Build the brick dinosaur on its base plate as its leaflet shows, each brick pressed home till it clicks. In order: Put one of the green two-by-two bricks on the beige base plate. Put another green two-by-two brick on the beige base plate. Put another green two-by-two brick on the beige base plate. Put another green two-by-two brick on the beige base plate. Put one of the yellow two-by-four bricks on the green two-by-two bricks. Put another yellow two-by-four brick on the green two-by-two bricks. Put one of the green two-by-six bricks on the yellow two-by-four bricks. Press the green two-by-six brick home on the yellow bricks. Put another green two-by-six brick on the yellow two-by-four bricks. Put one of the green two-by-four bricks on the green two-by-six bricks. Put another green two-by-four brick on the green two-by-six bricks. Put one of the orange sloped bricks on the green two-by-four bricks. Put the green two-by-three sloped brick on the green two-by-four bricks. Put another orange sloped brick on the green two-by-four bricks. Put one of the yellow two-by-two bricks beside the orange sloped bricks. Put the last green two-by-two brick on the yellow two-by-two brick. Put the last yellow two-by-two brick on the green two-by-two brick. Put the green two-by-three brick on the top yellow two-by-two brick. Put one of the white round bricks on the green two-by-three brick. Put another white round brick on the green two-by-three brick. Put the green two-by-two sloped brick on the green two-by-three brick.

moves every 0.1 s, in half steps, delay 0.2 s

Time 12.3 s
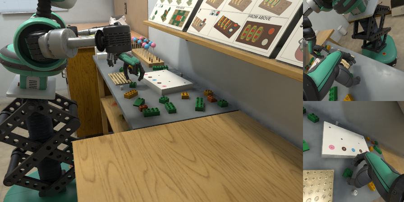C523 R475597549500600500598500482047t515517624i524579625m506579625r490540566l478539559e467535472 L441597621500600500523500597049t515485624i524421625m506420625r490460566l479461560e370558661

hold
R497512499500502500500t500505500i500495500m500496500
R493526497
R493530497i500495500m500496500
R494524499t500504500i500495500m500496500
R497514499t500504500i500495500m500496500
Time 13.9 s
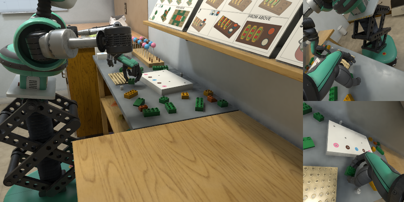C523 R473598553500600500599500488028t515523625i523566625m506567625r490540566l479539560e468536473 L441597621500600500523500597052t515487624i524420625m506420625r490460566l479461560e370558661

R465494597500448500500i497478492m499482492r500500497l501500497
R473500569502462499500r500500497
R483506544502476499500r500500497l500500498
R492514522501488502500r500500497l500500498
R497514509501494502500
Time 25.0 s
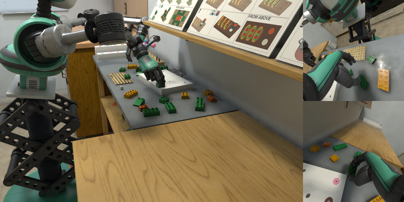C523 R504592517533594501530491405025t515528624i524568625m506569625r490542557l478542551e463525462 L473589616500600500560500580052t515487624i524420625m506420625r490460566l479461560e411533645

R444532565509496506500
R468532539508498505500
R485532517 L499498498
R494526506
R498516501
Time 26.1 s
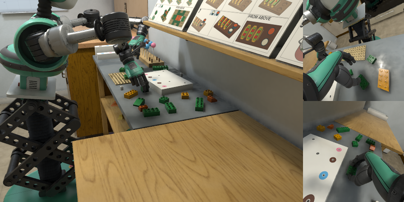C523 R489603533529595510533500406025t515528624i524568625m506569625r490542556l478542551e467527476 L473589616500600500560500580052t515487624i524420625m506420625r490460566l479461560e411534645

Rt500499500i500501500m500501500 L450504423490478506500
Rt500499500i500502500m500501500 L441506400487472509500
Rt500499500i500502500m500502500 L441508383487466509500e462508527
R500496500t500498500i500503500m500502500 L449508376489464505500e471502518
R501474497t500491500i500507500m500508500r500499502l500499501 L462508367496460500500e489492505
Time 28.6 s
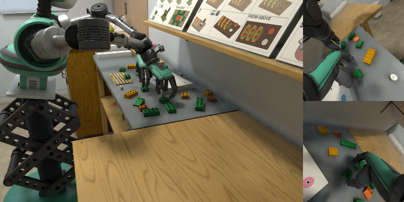C523 R511597498500600500575500434052t515513625i524580626m507580625r490540566l478539559e453527442 L489597533500600499467501594052t515487624i524420625m506420625r490460566l479461560e429525616

hold
hold
hold
L499514498t500494500i500505500m500505500
L500530500
L498536501t500494500i500505500m500505500
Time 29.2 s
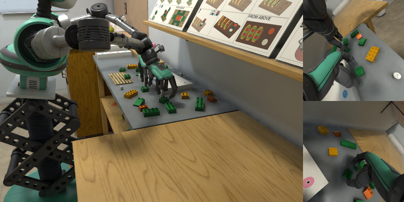C523 R511597498500600500575500434052t515513625i524580626m507580625r490540566l478539559e453527442 L491597536500600499462501592052t515487624i524420625m506420625r490460566l479461560e429525617

L500528500t500496500i500505500m500505500
L499516498t500497500i500504500m500505500
Lt500497500i500504500m500505500
Lt500497500i500504500m500505500
Lt500496500i500504500m500505500
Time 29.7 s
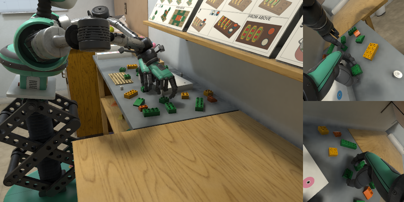C523 R511598498500600500575500434052t515513625i524580626m507580625r490540566l478539559e453527442 L491604536500600500462500592037t515480624i524427625m506427625r490460566l479461560e430529616

Li500504500m500505500
L498494501t499496500i500504500m500505500
L490468511t499501500i500505500m501500500e492478510
L479444523500502500500t500492498i500502499m500504498e478460528
L454454554502502499500t502477493i499508497m500510495r500500497l500500498e464458554
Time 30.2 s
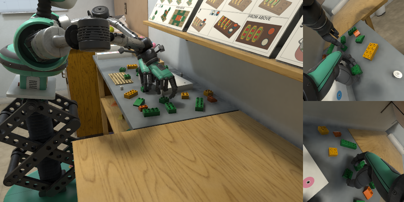C523 R511598498500600500575500434052t515513625i524580626m507580625r490540566l478539559e453527442 L491604536500600500462500592029t515477625i524432625m506433626r490460566l479461560e430529616

L428484580t504463486i498514495m499517492l501500497e446470582
L415492597501502502500t505462484i497518494m499519491r500500497e431474597
L410486601501504502500r500500497l501499497e417482596
L410478601t504463485r500500497e404488595
L409480599501504502500t504464485i498519494r500500497l500500498e397498588
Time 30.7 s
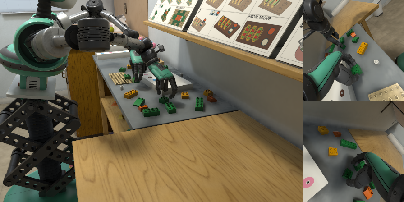C523 R511598498500600500575500434052t515513625i524580626m507580625r490540566l478539559e453527442 L478596550501600500463500593025t515474624i524434625m506434625r490460563l479461557e418520632

L409494599501504502500r500500497l500500498e392510579
L414508598501504502500e387526573
L421516589m499519492r500499497l500499498e393536559
L433520574e406546546
L453520552502502503500e434546531
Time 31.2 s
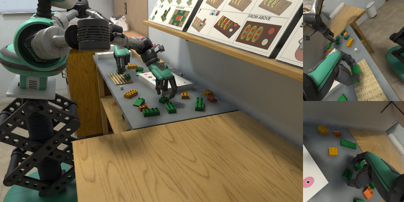C523 R511597498500600500575500434052t515513625i524580626m507580625r490540566l478539559e453527442 L455593575501600499465501594025t516474624i523434625m506434625r490460559l479460554e392520654

L472522535r499499499l500499498e460532516
L488520518501502502500
L495516508
L498508501t503463485r500498499
hold
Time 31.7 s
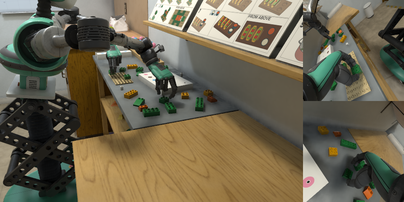C523 R511598498500600500575500434052t515513625i524580626m507580625r490540566l478539559e453527442 L444598587500600500467500594025t516474624i523434625m506434625r490459557l478459551e376530661

hold
hold
hold
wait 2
L502504506497502502500
L506508513496504505500
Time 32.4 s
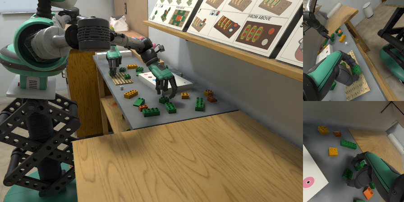C523 R511597498500600500575500434052t515513625i524580626m507580625r490540566l478539559e453527442 L444599587500600500467500594025t516474624i523434625m506434625r490457556l478458551e376530661

L505506511495504503500
hold
L500500500500500500500
L502502499
L502504499
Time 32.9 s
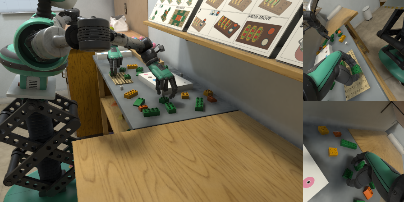C523 R511598498500600500575500434052t515513625i524580626m507580625r490540566l478539559e453527442 L444600588498600497469502595025t516474624i523434625m506434625r490457556l478458551e376531661

L502506499
L503506498
L503504498
L503504498
L502504499
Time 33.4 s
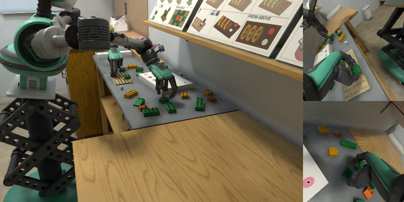C523 R511597498500600500575500434052t515513625i524580626m507580625r490540566l478539559e453527442 L445602588498600498469502595025t516474624i523434625m506434625r490457556l478458551e377531661

L500504500
L497506499
L497508499
L497510499
L498514501
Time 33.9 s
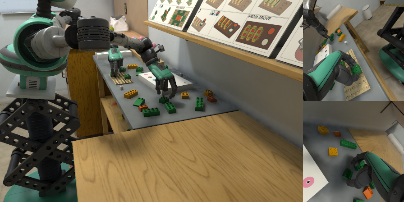C523 R511597498500600500575500434052t515513625i524580626m507580625r490540566l478539559e453527442 L445602588498600498469502595025t515474624i523434625m506434625r490457556l478458551e378531661

L498520501
L498520501
L498522501
hold
hold
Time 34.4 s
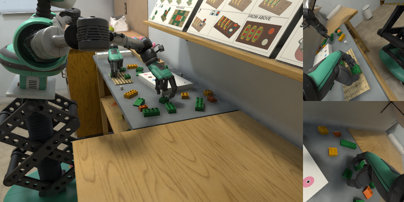C523 R511597498500600500575500434052t515513625i524580626m507580625r490540566l478539559e453527442 L445603588499600497469502595025t515474624i523434625m506435625r490457556l478458551e378532661

R499506503500502500500t500503500i500497500m500497500 L498514501t503471490i499513496m499514495
R494512506t500505500i500495500m500495500 L498508501t501490498i500505499m500505499
R494520506498502501500t500505500i500495500m500495500 L498504501t500501500i500499500m500499500
R495522503t500505500i500495500m500495500 L498500501t500501500
R498520501t500504500i500494500m500495500 Lt500501500i499498500m500498500
R498514501t500504500i500494500m500495500 L498496501t500502500i500498500m500498500
